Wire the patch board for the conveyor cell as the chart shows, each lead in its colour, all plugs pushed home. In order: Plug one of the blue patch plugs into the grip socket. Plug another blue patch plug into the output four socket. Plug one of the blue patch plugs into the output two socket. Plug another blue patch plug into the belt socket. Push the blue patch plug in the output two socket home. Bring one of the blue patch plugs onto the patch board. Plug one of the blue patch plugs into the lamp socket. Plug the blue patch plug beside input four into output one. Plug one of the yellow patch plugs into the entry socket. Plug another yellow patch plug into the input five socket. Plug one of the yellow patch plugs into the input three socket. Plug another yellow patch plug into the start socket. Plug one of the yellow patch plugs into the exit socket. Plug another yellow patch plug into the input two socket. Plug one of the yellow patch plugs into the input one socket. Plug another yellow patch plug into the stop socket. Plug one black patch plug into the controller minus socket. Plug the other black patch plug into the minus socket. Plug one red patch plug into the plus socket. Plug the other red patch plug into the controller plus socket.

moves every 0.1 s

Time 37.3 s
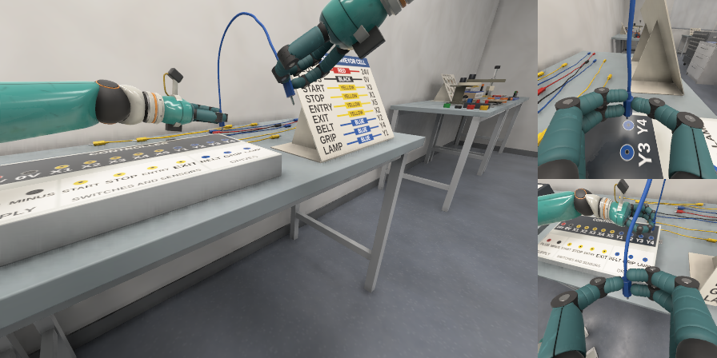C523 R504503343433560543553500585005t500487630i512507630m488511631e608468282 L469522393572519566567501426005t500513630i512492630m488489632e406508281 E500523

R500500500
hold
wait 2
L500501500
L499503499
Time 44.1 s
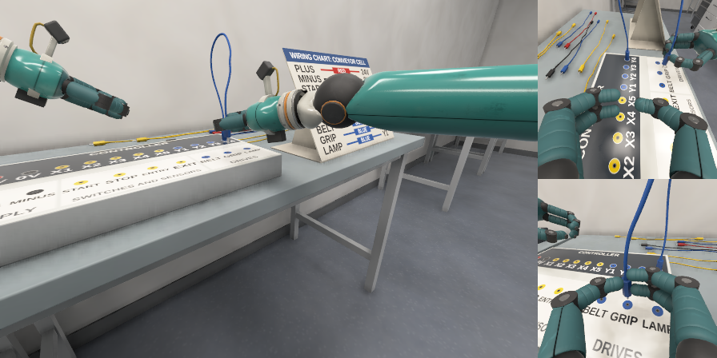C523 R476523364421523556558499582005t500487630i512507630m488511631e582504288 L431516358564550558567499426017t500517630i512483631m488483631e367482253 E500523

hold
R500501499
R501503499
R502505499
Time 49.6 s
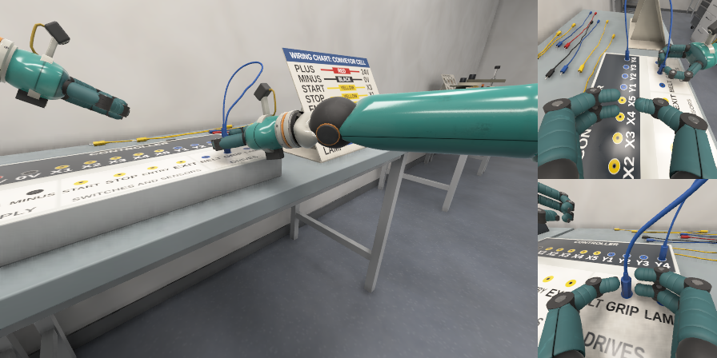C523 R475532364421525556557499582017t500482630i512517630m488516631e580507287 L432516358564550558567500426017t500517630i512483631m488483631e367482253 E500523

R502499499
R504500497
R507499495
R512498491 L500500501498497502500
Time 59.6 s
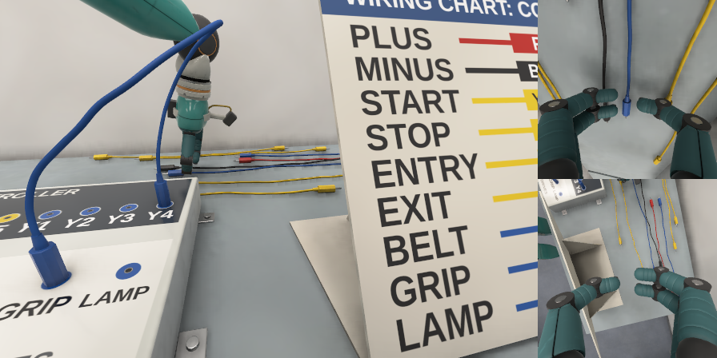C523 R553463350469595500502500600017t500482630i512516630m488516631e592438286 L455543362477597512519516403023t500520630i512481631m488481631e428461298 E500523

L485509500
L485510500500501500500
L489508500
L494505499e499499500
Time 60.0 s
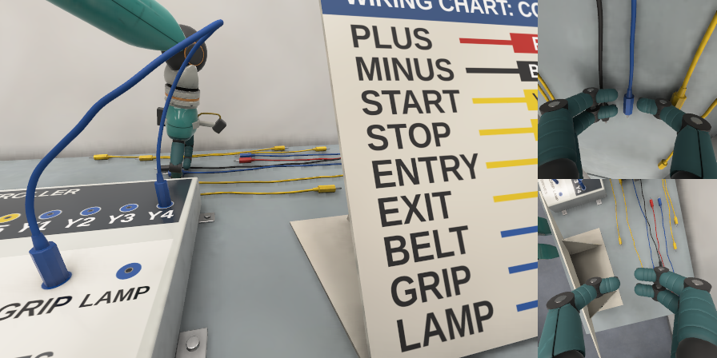C523 R553463350469595500502500600017t500482630i512516630m488516631e592438286 L449547362477597512518516403023t500520630i512481631m488481631e424463297 E500523

hold
hold
hold
hold
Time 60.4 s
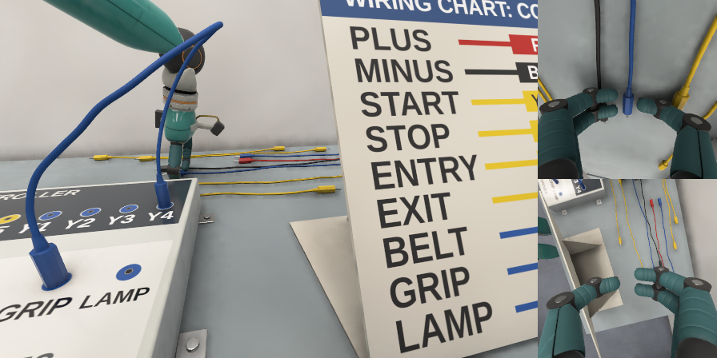C523 R553463350469595500502500600017t500482630i512516630m488516631e592438285 L448547362477597512518516403022t500520629i512481631m488481631e424463297 E500523

Rt500497500i500503500m500503500 L501500500t500494500i500505500m500505500
L502499500
Li500505500m500505500
Lt500497500i500505500m500505500
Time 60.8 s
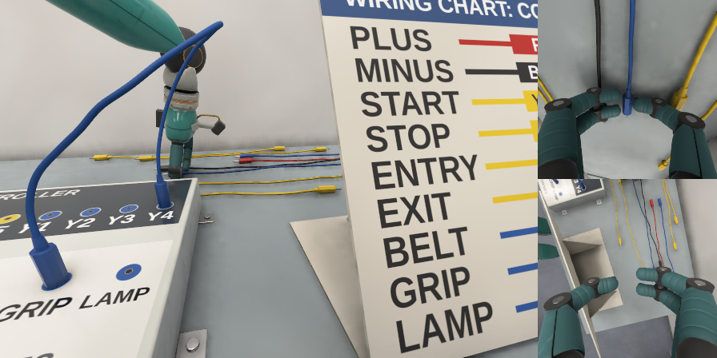C523 R553463350469595500502500600022t500480630i512519631m488519631e592438285 L449547362477597512518516403013t500515630i512485631m488485631e424462297 E500523

Lt500498500i500505500m500505500
Lt500497500i500505500m500505500
Lt500502500i500500499m500505500
Lt500495496i500505497m500505497
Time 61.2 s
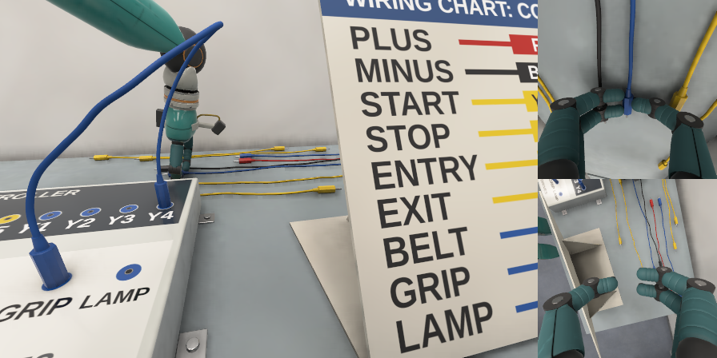C523 R553463350469595500502500600023t500479630i512519631m488519631e592438285 L449547362477597512518516403008t500514630i512488631m488489631e425462297 E500523

L500501500t500487491i500510493m500510493
Lt500481486i500515491m500514490
Lt500482487i500514492
R500502500 L500499500t500481487i500515492m500516491
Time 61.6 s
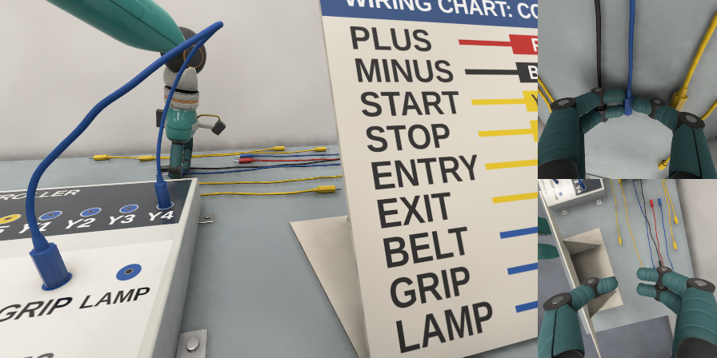C523 R553463350469595500502500600023t500479630i512519631m488519631e592438285 L449547362477597512518516403008t500514630i512489630m488489631e425462297 E500523

R498512500500501499500 L500493500m500516490
R497524500500502498500 L500486501t500481486
R496533501500503497500 L499478501500500496500
R495538501500503496500 L498472500499499491500
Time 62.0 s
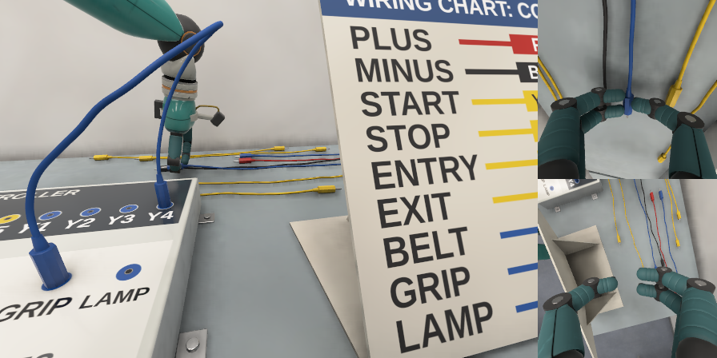C523 R552472350472596501505500600023t500479630i512519631m488519631e595442285 L449541362479597512518516403007t500513630i512489630m488489631e422459296 E500523

R494541500500503496500 L497467499499499484500
R494541501500503496500 L496465499500500478500
R494541501500503496500e503513503 L495463499500500475500
R494541501499503496500e502511502 L495464499500500474500e464495483
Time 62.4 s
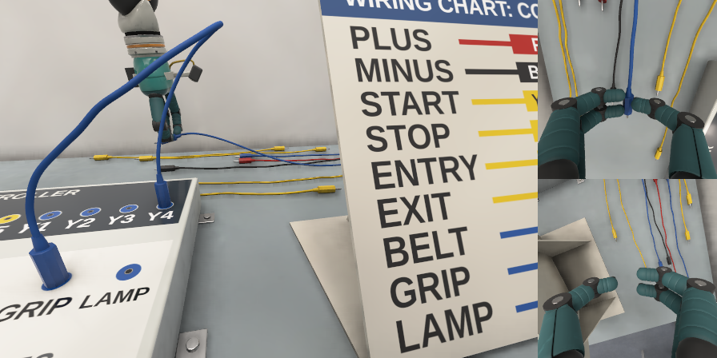C523 R550491351479598502510500600023t500479630i512519631m488519631e598449286 L448526361509599511522509403007t500513630i512489631m488489631e407454291 E500523

R495541500499503496500 L495465498500501474500
R495540500500503496500 L495466497500502475500
R495535501500503497500 L494472496501501478500
R496528501500502497500 L494477496501501482500
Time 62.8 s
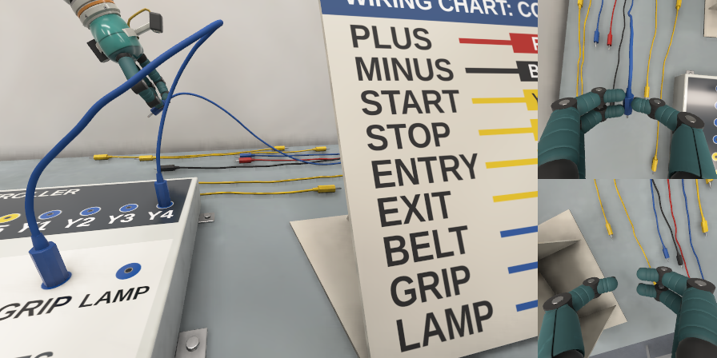C523 R548508351485599502514500599023t500479630i512519631m488519631e598455288 L447512360545589512522502403007t500513630i512489631m488489631e394455283 E500523

R498516500 L497486497500501489500
L499496499
R501500500
hold
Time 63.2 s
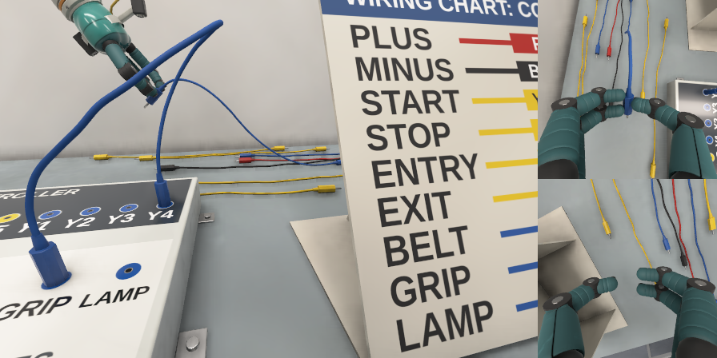C523 R547512351486599502515500599023t500479630i512519631m488519631e597456288 L446508359553584512521500402007t500513630i512489631m488489631e391456281 E500523

hold
hold
B500502503
B501506512
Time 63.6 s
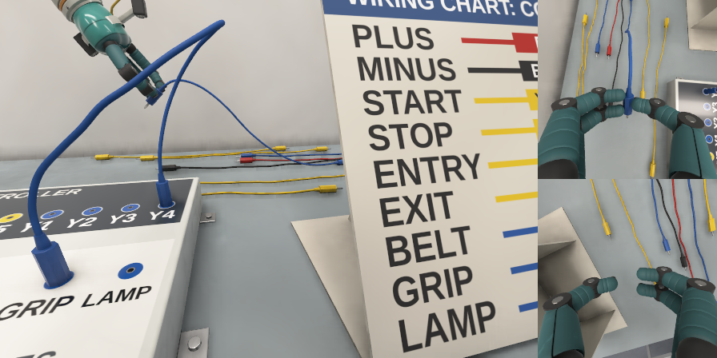C523 R547512351486599502515500599023t500479630i512519631m488519631e598456288 L446508359553584511521500402007t500513630i512489631m488489631e391456282 E500523

B501512526
B502519539
B502525550
L498500500 B503529558
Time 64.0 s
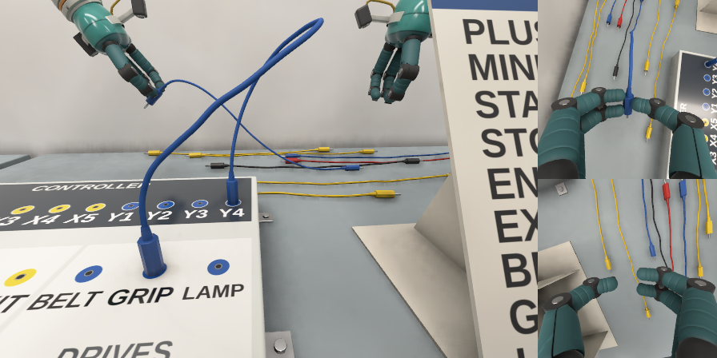C523 R547512351486599502515500599023t500479630i512519631m488519631e601456286 L446508359553584511521500402007t500513630i512489631m488489631e394456284 E500523

B503532564
B503534568
B502534569
B502533566
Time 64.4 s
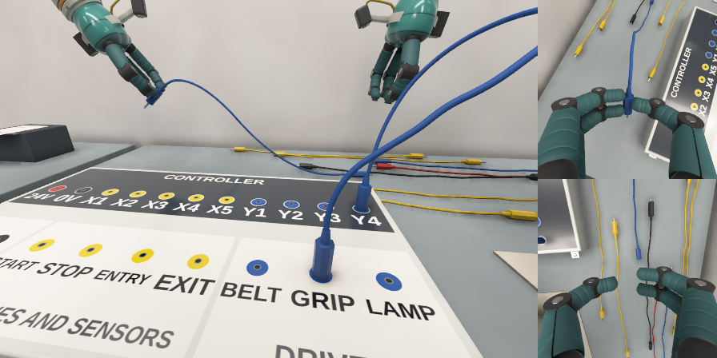C523 R547512351486599502515500599023t500479630i512519631m488519631e601456285 L446508359553584511521500402007t500513630i512489631m488489631e395456284 E500523

B502530561
B502526554
B502521544
B502515532
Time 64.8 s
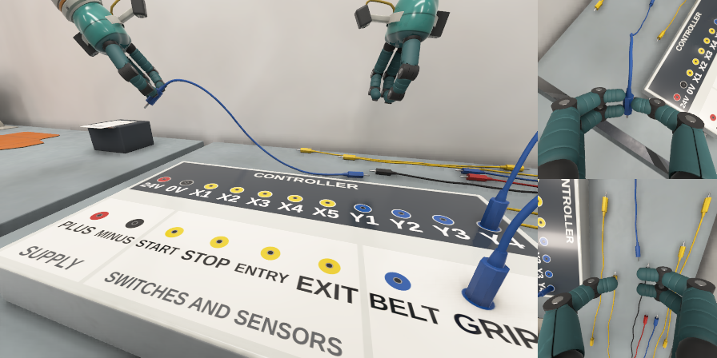C523 R547512351487599502515500599023t500479630i512519631m488519631e599456287 L446508359554584511521500402007t500513630i512489631m488489631e393456283 E500523

B501509519
hold
hold
hold
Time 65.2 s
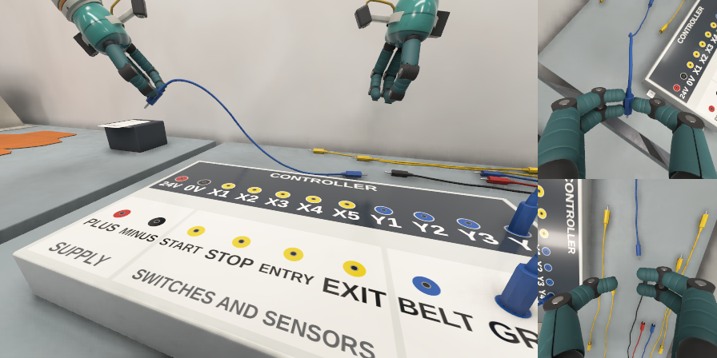C523 R547512351486599502515500599023t500479630i512519631m488519631e597456288 L446508359553584511521500402007t500513630i512489631m488489631e391456281 E500523

hold
hold
hold
hold
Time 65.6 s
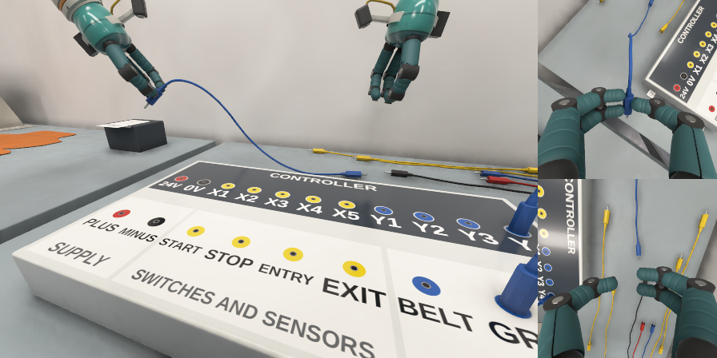C523 R547512351486599502515500599023t500479630i512519631m488519631e597456288 L446508359553584511521500402007t500513630i512489631m488489631e391456281 E500523

R494514505499499495500
R486530510498499490500
R480542514498499486500
R479546516498498483500
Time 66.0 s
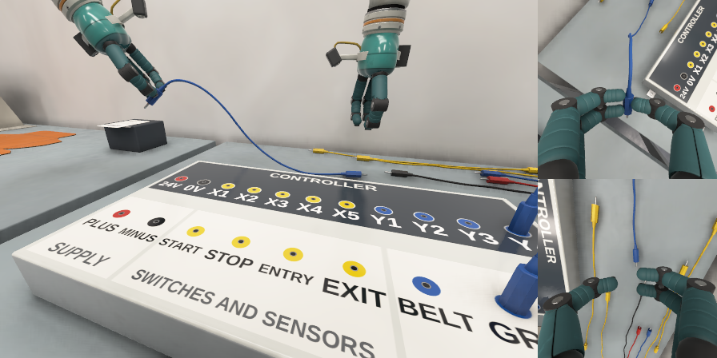C523 R541526355503600499513500599023t500479630i512519631m488519631e586461294 L446508359553584511521500402007t500513630i512489631m488489631e391456281 E500523

R480547515498498484500
R482544513499498487500
R488536508500499491500
R494526504501499495500
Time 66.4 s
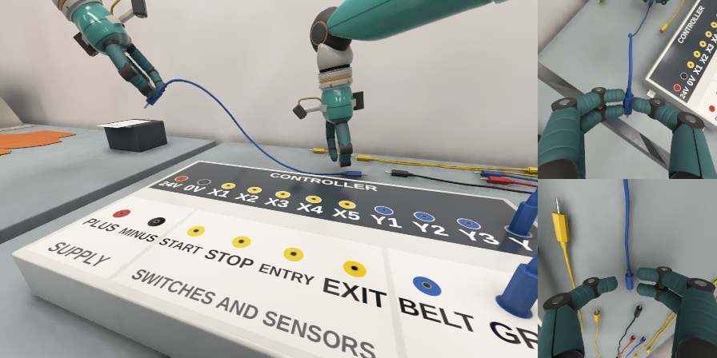C523 R535543360520598497511501599023t500479630i512519631m488519631e564472300 L446508359553584511521500402007t500513630i512489631m488489631e391456281 E500523

R499514502
hold
hold
hold
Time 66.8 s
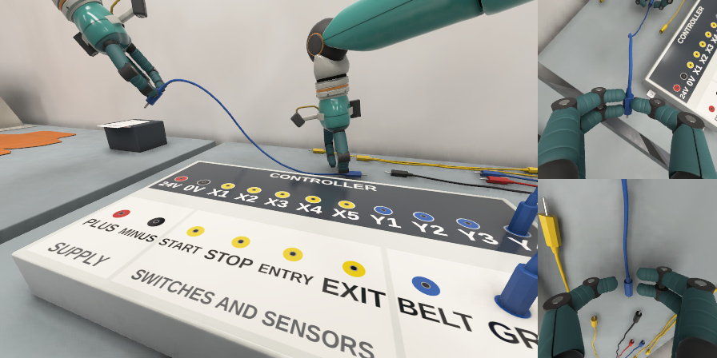C523 R535546360521598498510500599023t500479630i512519631m488519631e562474300 L446508359553584511521500402007t500513630i512489631m488489631e391456281 E500523

R506504500500501500500e503498500
R513508499
R513509498
R510509498
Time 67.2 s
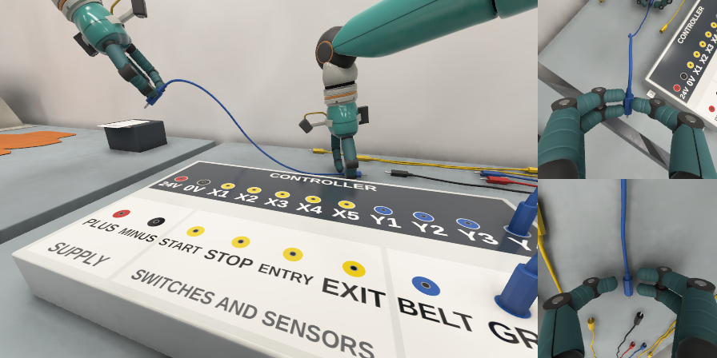C523 R540549360521598498511500599023t500479630i512519631m488519631e565474299 L446508359553584511521500402007t500513630i512489631m488489631e391456281 E500523

R506505499
R502502500
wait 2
R498500500t500506500i500497501m500495500
R497499500t500507500i500496501
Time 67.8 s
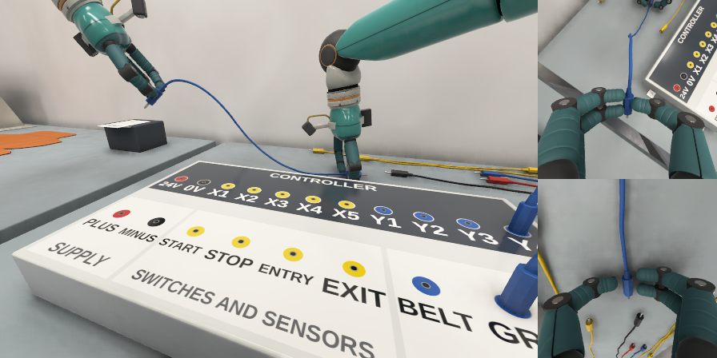C523 R541550360521598498511500599021t500480630i512518630m488518631e566475299 L446508359553584511521500402007t500513630i512489631m488489631e391456281 E500523

R497499500i500496501m500494500
Rt500504500i500495501m500494500
Ri500495500m500494500
Rt500500499i500495500m500499500
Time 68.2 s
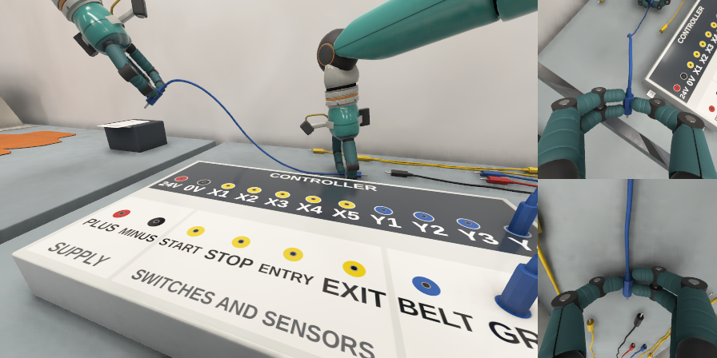C523 R540549360521598498511500599009t500486630i512513631m488512632e566475299 L446508359553584511521500402007t500513630i512489631m488489631e391456281 E500523

Rt500498500i500495500m500500499
Ri500495500
Rt500504498i500498499m500495498
Rt500512493i500494495m500490495
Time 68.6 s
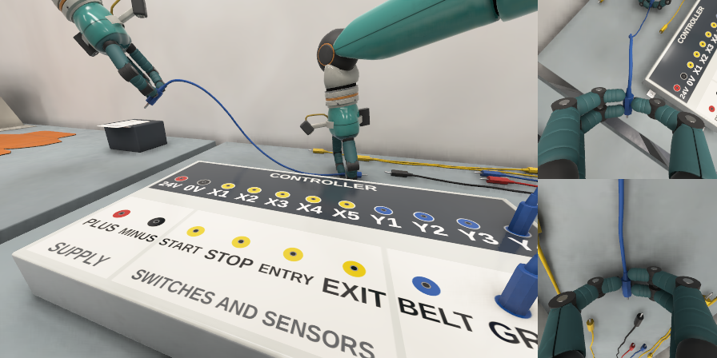C523 R540549360521598498511500599008t500485630i512509631m488512631e566475299 L446508359553584511521500402007t500513630i512489631m488489631e391456281 E500523

Rt500518488i500489492m500485492
R500499500t500519487i500486491m500483490 L500500501
R500493500 L503501505500496499500
R499486501 L506501511501492498500
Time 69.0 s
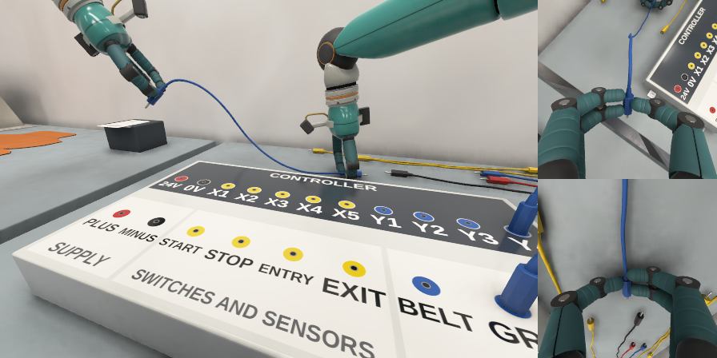C523 R540548360521598498511500599005t500487630i512508629m488511631e566474299 L447508360554584513524500403007t500513630i512489631m488489631e391456282 E500523

R497478501t500519486i500487492m500482490 L507501515501490497500
R495472500 L508501517501488496500
R490465500500502502500 L509502518502487496500
R485460501500504505500 L509502518502487496500
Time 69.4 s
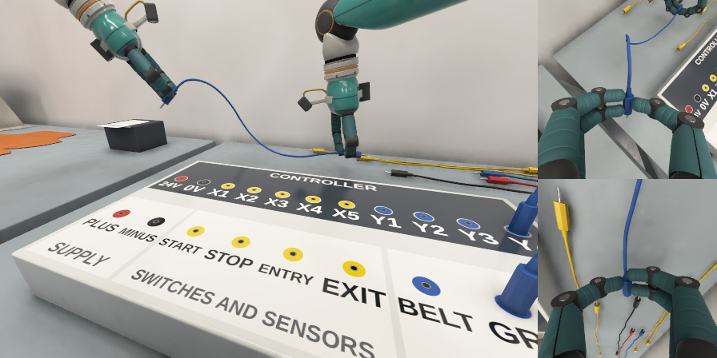C523 R537536360519598498512500599005t500487630i512507630m488511631e566468299 L450508368555580524540500408007t500513630i512489631m488489631e393458283 E500523

R479458502502507511500e502478499 L509502519502487496500m500517488
R474458503503511516500 L509502519503487496500
R472459503504513519500t500520485i500486491m500481489 L510501518503487496500
R470460503506514520500 L509502518502488497500
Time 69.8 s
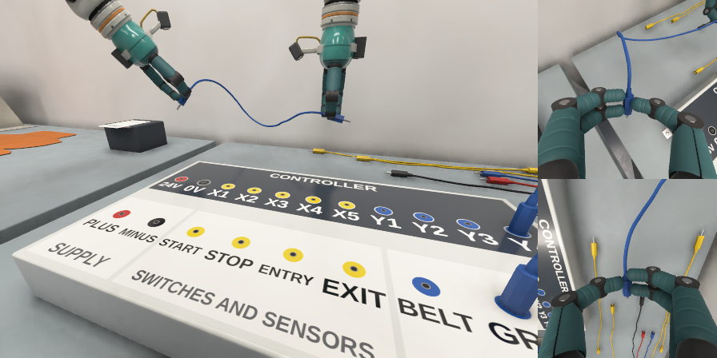C523 R526518361497600501527500596005t500487630i512507630m488511631e569460299 L454509377553576537558500418007t500513630i512489631m488489631e396459285 E500523

R469460504507514521500 L508501516502489497500
R469460504508514521500 L507501513502491498500e506496502
R469460503510514520500e519488494 L504500507502495499500e504495502
R469460503511514519500e518488493
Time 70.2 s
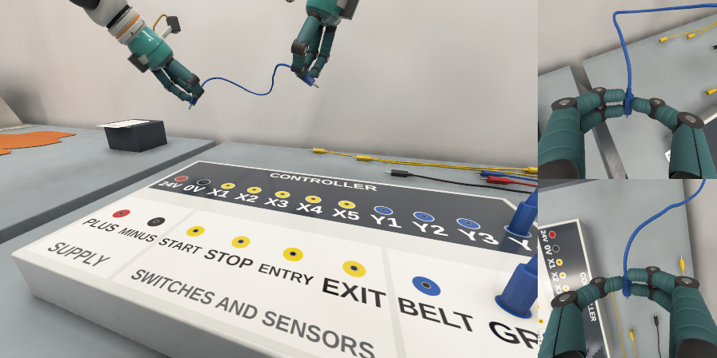C523 R511499363469593518548499588005t500487630i512507630m488511632e577455296 L457509382550573546567500426007t500513630i512489631m488489631e398458287 E500523

R469460503511514519500e515490494
R469462503512514518500
R468461503514514517500
R468461502514514516500
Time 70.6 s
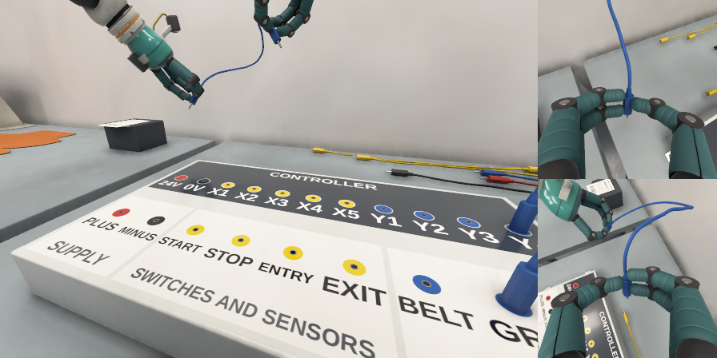C523 R496481365452576543566499576005t500487630i512507630m488511632e581450294 L457509383550573546568500426007t500513630i512489631m488489631e398457287 E500523

R473467501512512514500
R478474502511510511500
R487486501506506507500
hold
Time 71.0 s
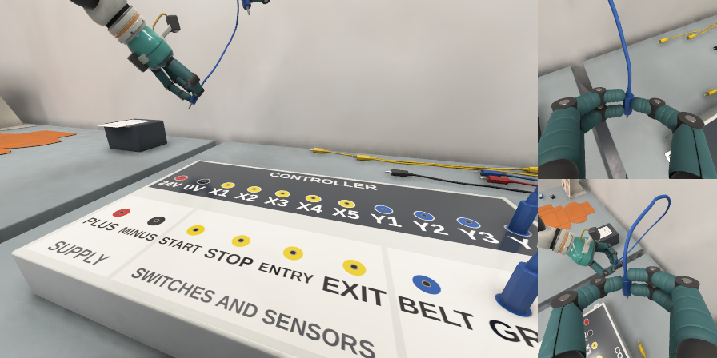C523 R487469366448561560576500565005t500487630i512507630m488511632e580447294 L457509383550573546568500426007t500513630i512489631m488489631e398458287 E500523

hold
R501500501501500500500
hold
hold
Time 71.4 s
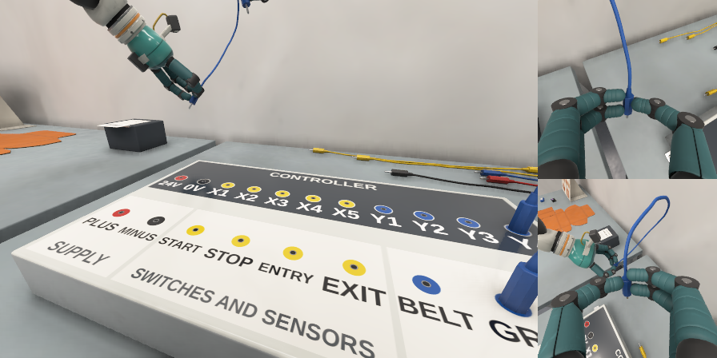C523 R487469366448560561576500565005t500487630i512507630m488511632e580447294 L457509382550573546567500426007t500513630i512489631m488489631e398458287 E500523

hold
hold
hold
R501501500
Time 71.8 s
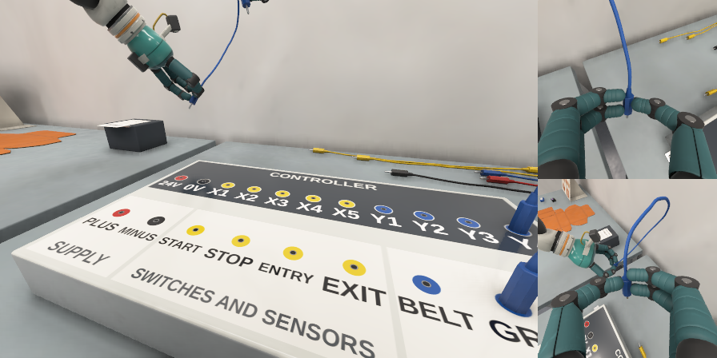C523 R487469366448560561576500565005t500487630i512507630m488511632e580447294 L457509382550573546567500426007t500513630i512489631m488489631e398458287 E500523

hold
hold
hold
B500500499
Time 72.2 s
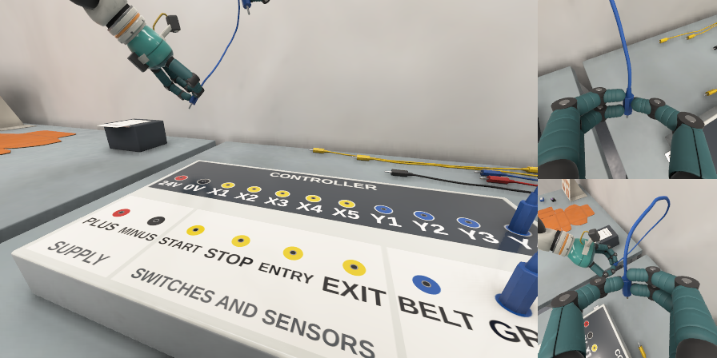C523 R487469366448560561576500565005t500487630i512507630m488511632e581447294 L457509382550573546568500426007t500513630i512489631m488489631e398457287 E500523

B498502496
B495506491
B492510485
B490513479
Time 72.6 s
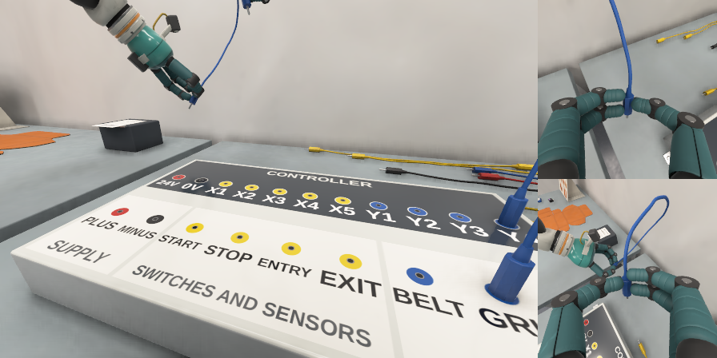C523 R487469366448560561576500565005t500487630i512507630m488511632e581447294 L457509382550573546567500426007t500513630i512489631m488489631e398457287 E500523

B487516474
B485520470
B483523465
B481525460
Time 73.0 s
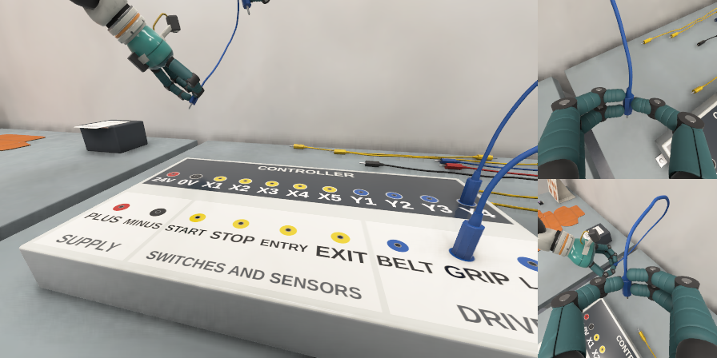C523 R487469366448560561576500565005t500487630i512507630m488511632e581447294 L457509382550573546567500426007t500513630i512489631m488489631e398458287 E500523

L499500500 B479528456
B477531453
B476533450
R498499500500500499500 B474534446
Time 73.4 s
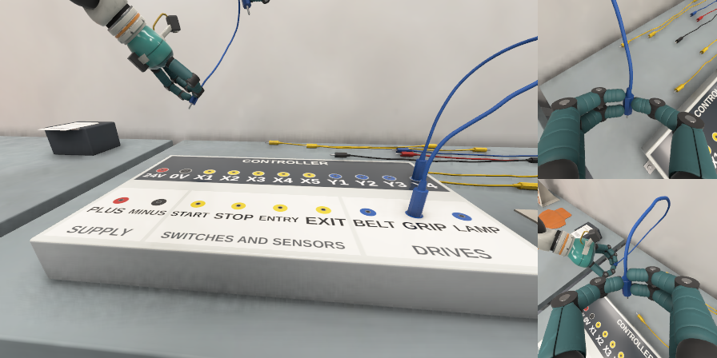C523 R487469366448560561576500565005t500487630i512507630m488511632e581447294 L457509383550573546567500426007t500513630i512489631m488489631e398458287 E500523

B473536444
B473538442
R500500500 B472539440
B471539439
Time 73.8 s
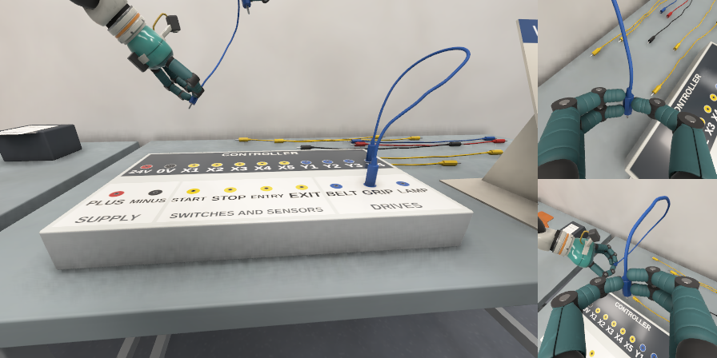C523 R487469366448560561576500565005t500487630i512507630m488511632e580447294 L457509383550573546567500426007t500513630i512489631m488489631e398458287 E500523

B471540439
B471540439
B472539439
B472539440
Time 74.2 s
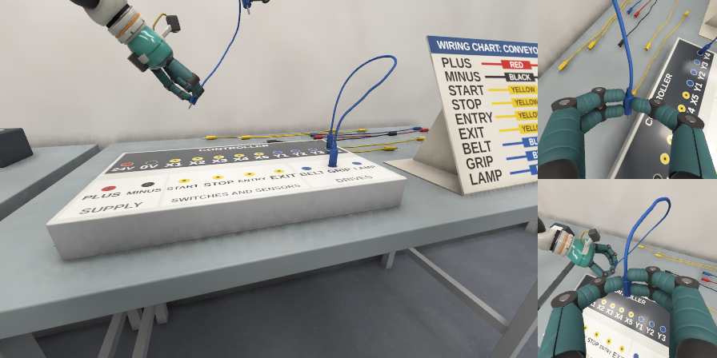C523 R487469366448560561576500565005t500487630i512507630m488511632e581447294 L457509383550573546567500426007t500513630i512489631m488489631e398458287 E500523

B472538442
B473536444
B475535446
B476533448
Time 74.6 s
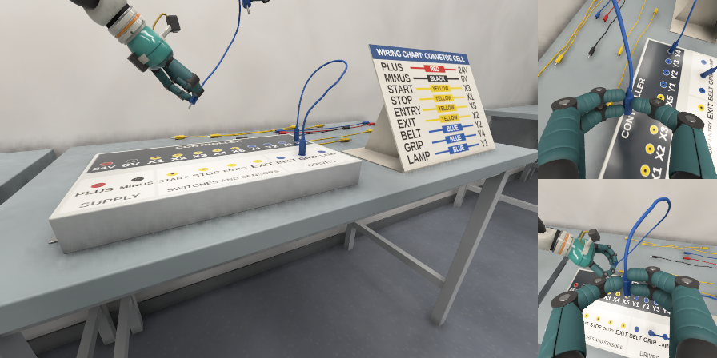C523 R487469366448560561576500565005t500487630i512507630m488511632e580447294 L457509383550573546567500426007t500513630i512489631m488489631e398458287 E500523

B477531452
B478528456
B480525460
B483523464
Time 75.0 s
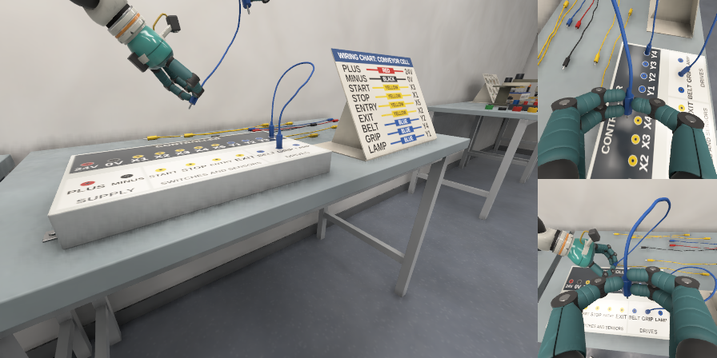C523 R487469366448560561576500565005t500487630i512507630m488511632e581447294 L457509383550573546567500426007t500513630i512489631m488489631e398458287 E500523

B485520469
B487517474
B490513479
B492510484
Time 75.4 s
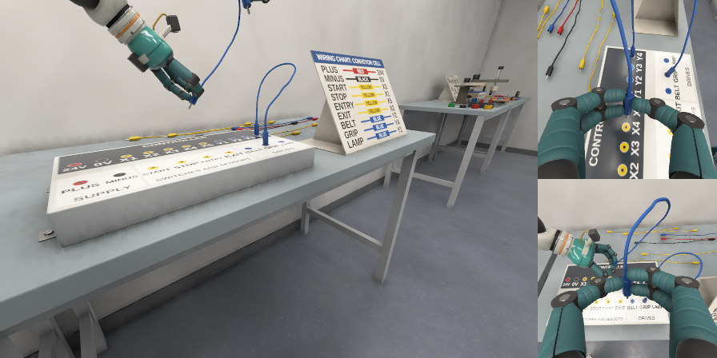C523 R487469366448560561576500565005t500487630i512507630m488511632e581447294 L457509383550573546568500426007t500513630i512489631m488489631e398458287 E500523

B495506489
B498503495
hold
hold
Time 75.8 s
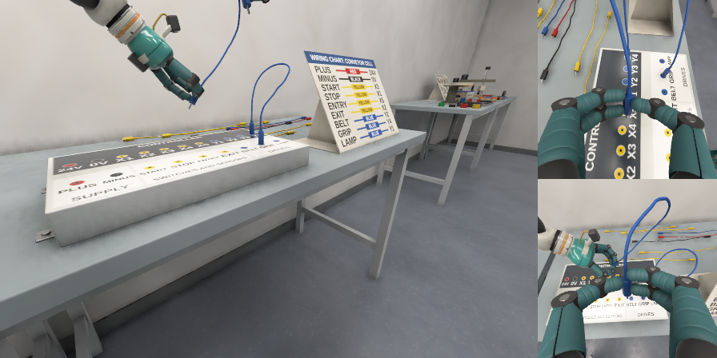C523 R487469366448560561576500565005t500487630i512507630m488511632e580447294 L457509383550573546568500426007t500513630i512489631m488489631e398458287 E500523

hold
hold
hold
hold
R500513501502500502500 L502502503503500496500
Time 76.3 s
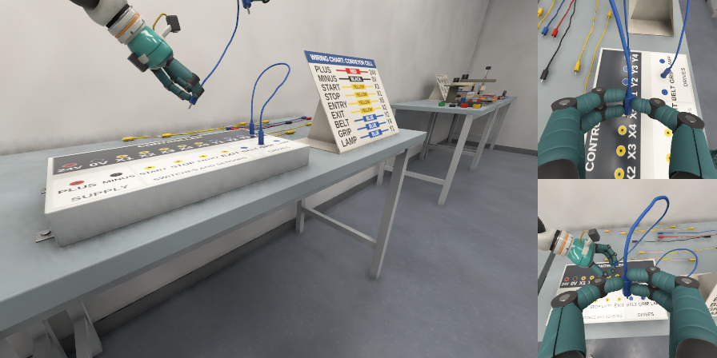C523 R487470366448559561576500565005t500487630i512507630m488511632e580447294 L457509383551572547567500426007t500513630i512489631m488489631e398458287 E500523

R500527502504500504500 L505505505507500493500
R500538503506500505500 L506508507509500490500
R499541503507499506500 L507506508510499488500
R499544502507499506500 L508508508511499488500
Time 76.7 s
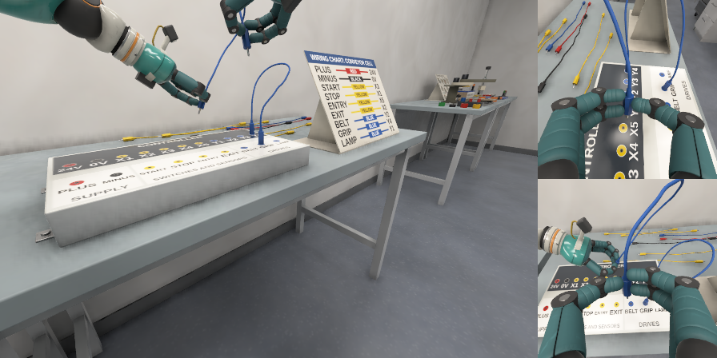C523 R487486368443550566576500565005t500487630i512507630m488511632e585458294 L460512386561556556568500427007t500513630i512489631m488489631e395466286 E500523

R500544502508500506500e508539500 L509507509512500487500
R499544503508500506500 L508508509512500487500
R499544503507499506500 L507509510512499488500
R499543503508500507500 L508509510511499488500
